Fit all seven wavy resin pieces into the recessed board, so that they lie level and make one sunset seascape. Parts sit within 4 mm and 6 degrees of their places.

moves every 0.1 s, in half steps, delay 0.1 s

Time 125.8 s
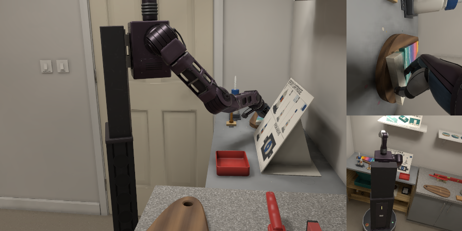C515 R612609626568573496505500600018t512517605i512559606m506537553r492535548l482535543e539566556

Rt500496500i500504500r500499500
Rt500493500i500508500m500500502r500500501l500500501
Rt500495500m500500505r500500503l500499503
Rt500499500i500503500
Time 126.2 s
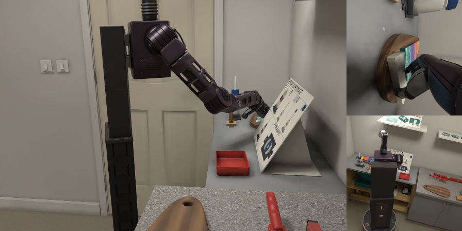C515 R612609626568573496505501600025t512513605i512563606m506537554r492534548l482535543e539566556

Rm499500505r500499505l500498504
R498498500508500499500m499499504
R498496500518500499500r500500504l500499503
R498494498526500500500i501500499m500500502r500500502
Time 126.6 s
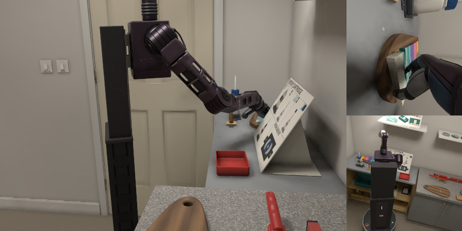C515 R612609626568573499505497600027t513512605i512567606m505536561r492533553l482533548e538566554

R498494498530500499500
R498496498532500499500r500500501
R500496498532500499500
R500498502524500498500
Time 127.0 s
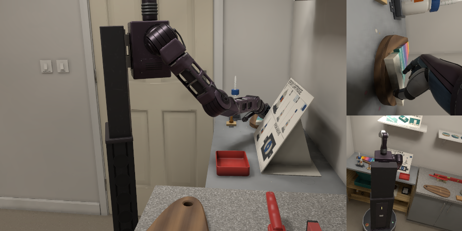C515 R612608626569572513505478597027t513512605i513566605m505537562r492533555l482533549e537567551

R502500510
R501502518
R500500522
R501502520500500500500
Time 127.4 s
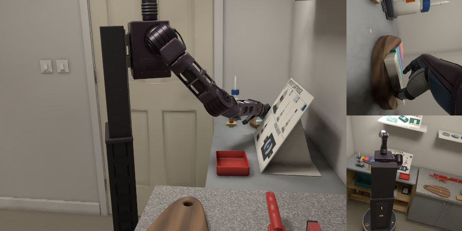C515 R612608629569569520505468595027t512512605i513567605m505537562r492534555l482533550e539566551

R501500516
R500500512
R499500508
R499502506
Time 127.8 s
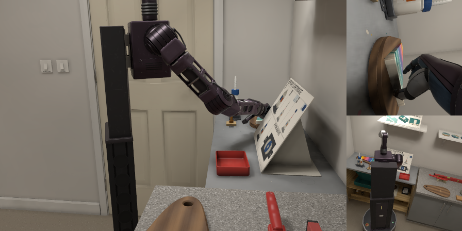C515 R613608631569569520505467594027t512512605i513567605m505537562r492534555l482533550e540565554

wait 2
R498500502t502501500
hold
R498498500t503501500
R497494496
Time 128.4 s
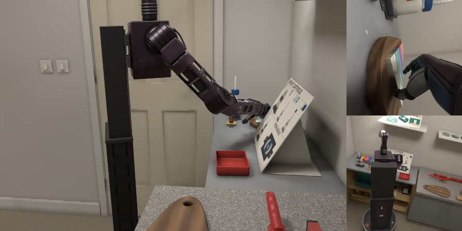C515 R613608632569569520505468594026t512512604i513567605m505537562r492534555l482533550e540565554

R497484494e500502486
R498470498t500499500e500502486
R498458502500498500500t499487500i500512500
R497452505498494500500t499477499i500520500
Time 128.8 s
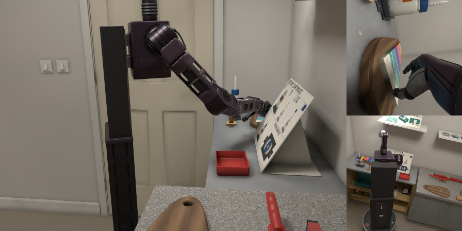C515 R613603631569569521504468594031t513510605i513570605m505537562r492534555l482533550e539566551

R497452509496490501500
R496458513492484501500i500510498
R494456515490478500500
R489448518486474500500
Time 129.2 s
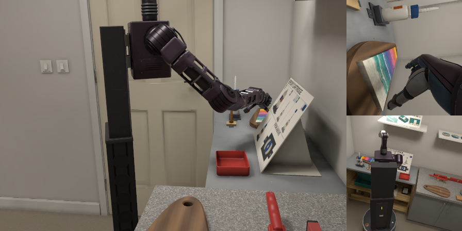C515 R612594633566571525494472596059t513490603i513586605m505537562r492534555l482533550e545560549

R485438517484474501500i500503499e547442488
R483432517484474501500
R486434513486478500500
R488444512488482502500
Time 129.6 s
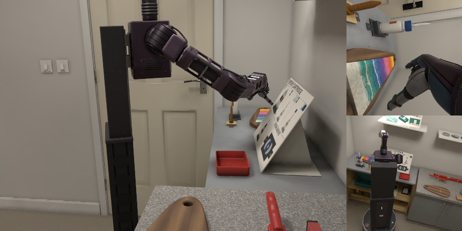C515 R609582636562573528478482596060t513490603i513588604m505537562r492534555l482533550e552551547

R493458507492488501500
R495480505496494501500
hold
hold
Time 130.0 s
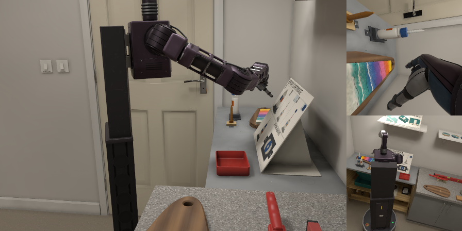C515 R608576637559575528472487595060t513490603i513588604m505537562r492534555l482533550e556545547

hold
hold
hold
R496498501
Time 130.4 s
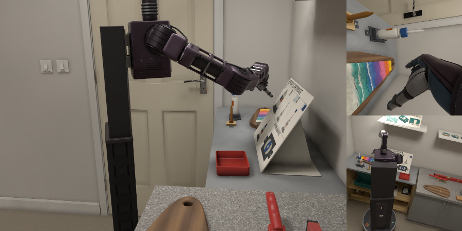C515 R608576637559575528472486595060t513490603i513588604m505537562r492534555l482533550e556545547

hold
hold
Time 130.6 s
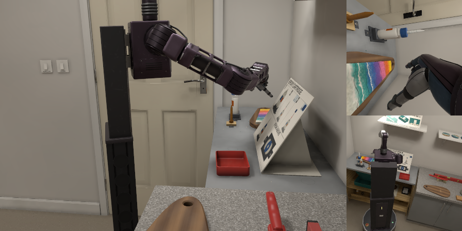C515 R608576637559575528472486595060t513490603i513588604m505537562r492534555l482533550e556545547

hold
hold
hold
hold
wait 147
done
